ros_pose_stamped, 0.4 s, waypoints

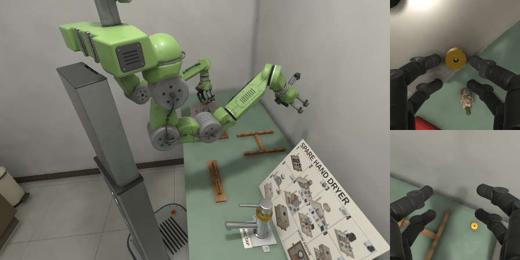R 626 -368 318, 68 -14 -71, -21 -98 0, 54, tips 18 -35 147, 18 35 146, -18 35 146, -18 -35 147. L 616 235 132, 0 0 -100, -15 99 0, 34, tips 19 25 146, 18 -25 146, -18 -25 146, -18 25 146. Base. Camera -230 -743 807, 49 65 -58, 76 -64 -8
right_pose: {position: {x: 0.6255, y: -0.3679, z: 0.3180}, orientation: {x: 0.921, y: -0.097, z: 0.376, w: 0.039}}
right_gripper: {position: 0.0541}
right_thumb: {thumb_x: 0.0180, thumb_y: -0.0348, thumb_z: 0.1467}
right_index: {index_x: 0.0184, index_y: 0.0354, index_z: 0.1462}
right_middle: {middle_x: -0.0184, middle_y: 0.0353, middle_z: 0.1463}
right_ring: {ring_x: -0.0184, ring_y: -0.0350, ring_z: 0.1466}
left_pose: {position: {x: 0.6156, y: 0.2350, z: 0.1324}, orientation: {x: -0.075, y: 0.997, z: 0.001, w: 0.001}}
left_gripper: {position: 0.0344}
left_thumb: {thumb_x: 0.0186, thumb_y: 0.0250, thumb_z: 0.1463}
left_index: {index_x: 0.0184, index_y: -0.0254, index_z: 0.1464}
left_middle: {middle_x: -0.0184, middle_y: -0.0245, middle_z: 0.1465}
left_ring: {ring_x: -0.0184, ring_y: 0.0250, ring_z: 0.1464}
base: {forward: 0.0000, left: 0.0000, turn_left: 0.000}

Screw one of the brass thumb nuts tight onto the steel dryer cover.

right_pose: {position: {x: 0.6256, y: -0.3678, z: 0.3180}, orientation: {x: 0.921, y: -0.097, z: 0.376, w: 0.039}}
right_thumb: {thumb_x: 0.0180, thumb_y: -0.0354, thumb_z: 0.1468}
right_index: {index_x: 0.0184, index_y: 0.0359, index_z: 0.1462}
right_middle: {middle_x: -0.0184, middle_y: 0.0358, middle_z: 0.1463}
right_ring: {ring_x: -0.0184, ring_y: -0.0349, ring_z: 0.1466}
left_pose: {position: {x: 0.6052, y: 0.2487, z: 0.1317}, orientation: {x: -0.534, y: 0.845, z: 0.000, w: 0.001}}
left_gripper: {position: 0.0343}
left_thumb: {thumb_x: 0.0187, thumb_y: 0.0252, thumb_z: 0.1462}
left_index: {index_x: 0.0184, index_y: -0.0253, index_z: 0.1465}
left_middle: {middle_x: -0.0184, middle_y: -0.0246, middle_z: 0.1462}
left_ring: {ring_x: -0.0184, ring_y: 0.0251, ring_z: 0.1463}
base: {forward: -0.0002, left: -0.0001, turn_left: 0.000}
